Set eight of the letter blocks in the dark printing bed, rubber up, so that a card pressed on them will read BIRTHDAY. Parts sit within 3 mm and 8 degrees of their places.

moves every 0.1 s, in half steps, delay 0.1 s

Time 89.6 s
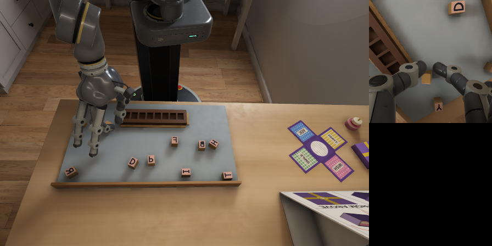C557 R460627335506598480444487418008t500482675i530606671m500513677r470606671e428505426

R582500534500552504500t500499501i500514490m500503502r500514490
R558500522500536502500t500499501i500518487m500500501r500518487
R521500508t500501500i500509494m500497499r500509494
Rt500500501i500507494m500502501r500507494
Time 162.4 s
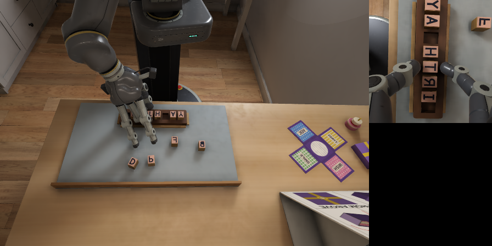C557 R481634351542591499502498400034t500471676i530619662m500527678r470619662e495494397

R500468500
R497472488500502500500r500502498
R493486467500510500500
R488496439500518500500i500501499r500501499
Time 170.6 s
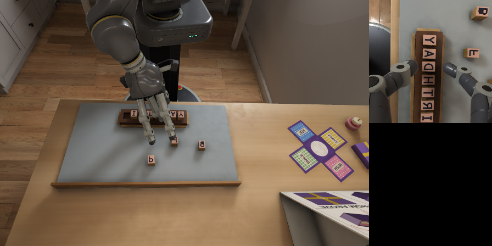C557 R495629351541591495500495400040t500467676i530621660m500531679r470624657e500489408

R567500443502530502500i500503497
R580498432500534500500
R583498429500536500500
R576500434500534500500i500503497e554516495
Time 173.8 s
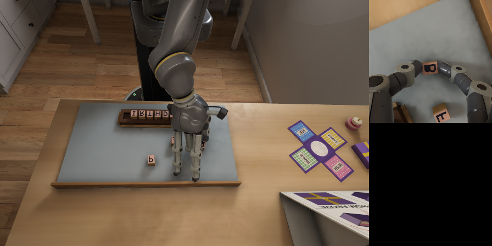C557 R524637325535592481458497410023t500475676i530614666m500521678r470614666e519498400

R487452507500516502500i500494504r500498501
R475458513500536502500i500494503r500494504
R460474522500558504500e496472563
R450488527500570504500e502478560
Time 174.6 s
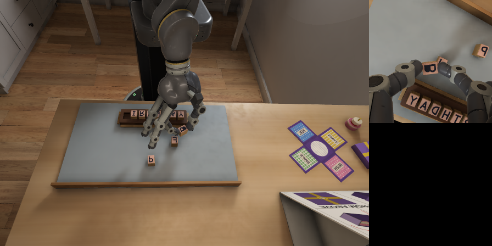C557 R507628333509593464407495464023t500475676i530606670m500521678r470606670e518489420

R452502521503572506500e611544527
R452500519502570504500e627564522
R452500519502568504500e628582514
R451500517505568506500e619592502
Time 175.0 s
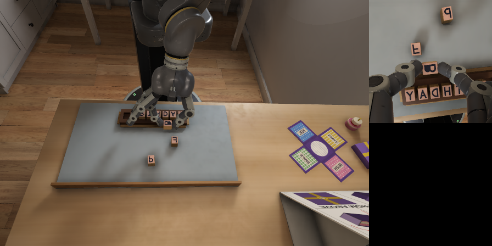C557 R495628339486594468403493524023t500475676i530605671m500521678r470606671e546502427

R449500517505570506500e605598486
R443502518504576504500e589602469
R440502520506580501500e565600449
R438502520506580501500e542590436
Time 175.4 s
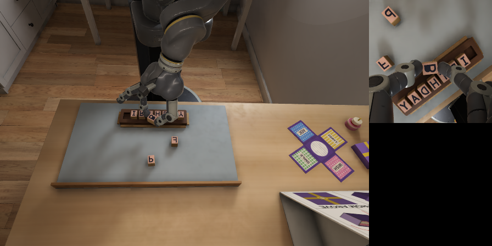C557 R482628343470594484432490573023t500475676i530605671m500521678r470606671e564523420

R438502520506582499500
R436500520506582499500
R437502518506578499500
R445504515504566498500
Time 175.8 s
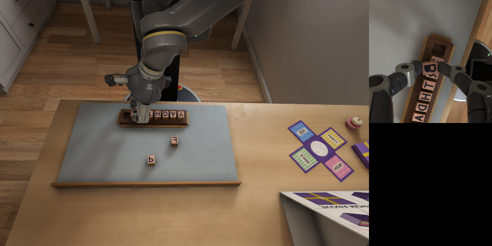C557 R470628348467594505480488597023t500475676i530605671m500521678r470606671e567534407

R457508514504552498500
R475516509502530500500
R490524503502512500500
R498522502
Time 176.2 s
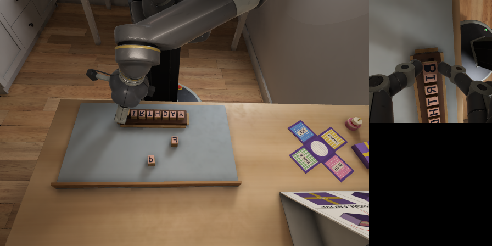C557 R463631350472594518513486598023t500475676i530605671m500521678r470606671e562543392

R498516500
hold
hold
R500502500498498500500
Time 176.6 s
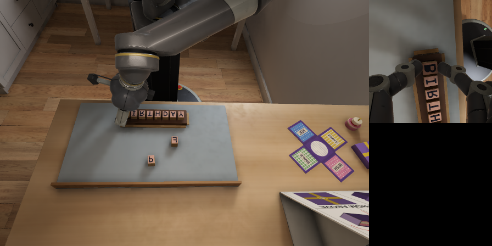C557 R463633350472594518513485598023t500475676i530605671m500521678r470606671e562544391

R502506500
R502506500
hold
R496500498
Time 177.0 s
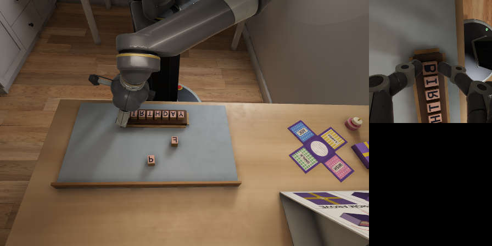C557 R463634350472594517513486598023t500475676i530605671m500521678r470606671e562544391

R496500496498500502500
R500504498495500507500
R504506504491500511500
R507506505487500515500
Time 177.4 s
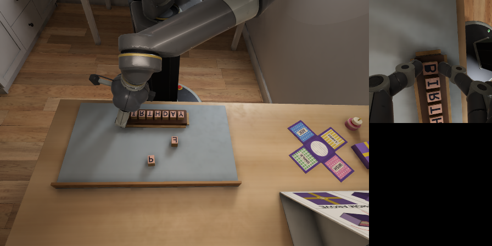C557 R462635350469594514513489599023t500475676i530605671m500522678r470606671e563546392

R507504505485500516500
R504502504491500511500
hold
hold
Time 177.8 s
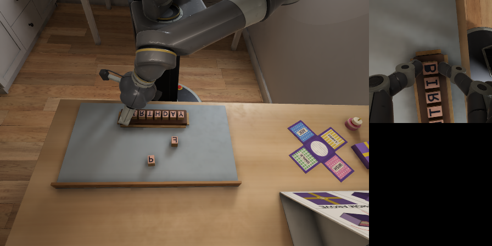C557 R463635351460591507514498599023t500475676i530605671m500521678r470606671e571553400

hold
Rt500502499m500496499
Rt500501500m500498500
Rt500499500m500501500
Rt500498500m500502500
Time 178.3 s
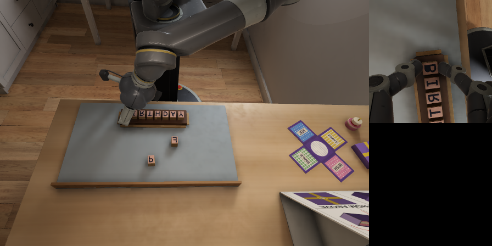C557 R463636351460592507514498599024t500475676i530605671m500522678r470606671e571553400

Rt500497500m500503500
hold
Ri500506496m500502500r500506496
Rt500499500i500512491m500502500r500512492
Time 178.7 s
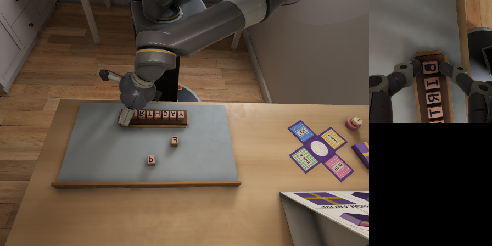C557 R463636351460592507514498599029t500473676i530605671m500525678r470606671e571553400

R500498500t500497500i500514490m500503500r500514490
R500486500i500512491m500503500r500511491
R500472500i500508494r500507494
R500462502r500505496
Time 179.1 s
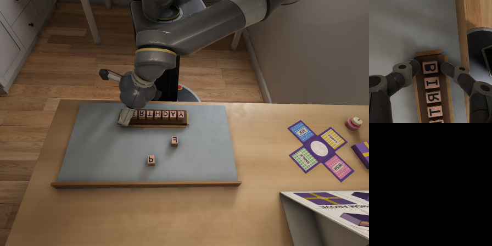C557 R463633351460592507514498599035t500470676i530621660m500528678r470621660e571551401

R502456504500496500500t500496500i500502498m500504500
R509458511500488500500t500488500i500501499m500512500
R516458521500478502500t500480500m500520500
R527448531500464502500t500477500i500503497m500523500
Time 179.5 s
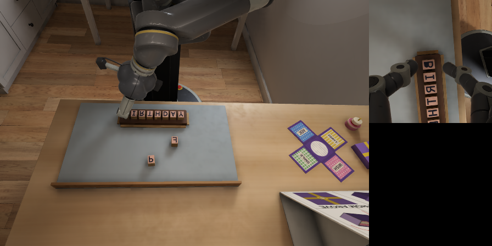C557 R465624352460592504507498600050t500463676i530622659m500536678r470625657e572544409

R536436541500454502500
R536436543500456502500
R532444537500460504500
R520462524502472502500
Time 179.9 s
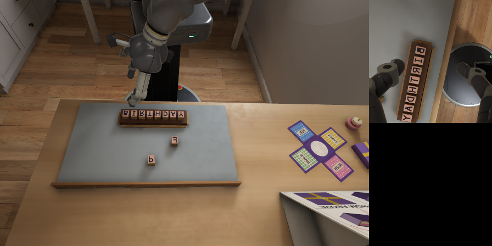C557 R472611361459591490474499597088t500444676i530622659m500555678r470625657e574533434

R509480513502486502500
R502494502
hold
hold
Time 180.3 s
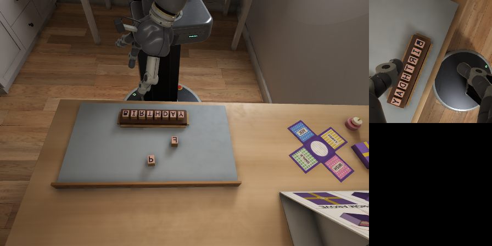C557 R474607363460590487464498593089t500443676i530622659m500555678r470625657e574531439

R500500500
hold
hold
hold
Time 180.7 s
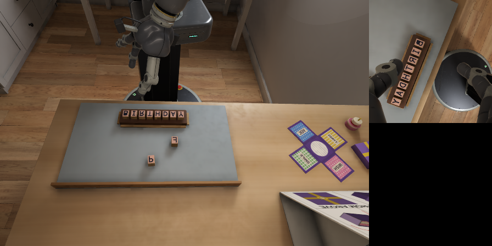C557 R474607363459590487465498594089t500443676i530622659m500555678r470625657e574531439

hold
hold
hold
hold
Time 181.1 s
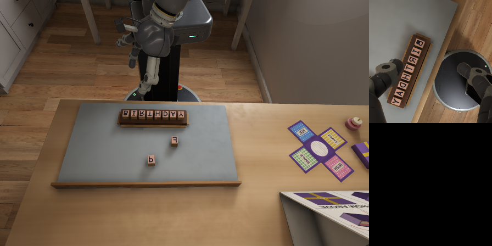C557 R474607363459590487465498594089t500443676i530622659m500555678r470625657e574531439

done
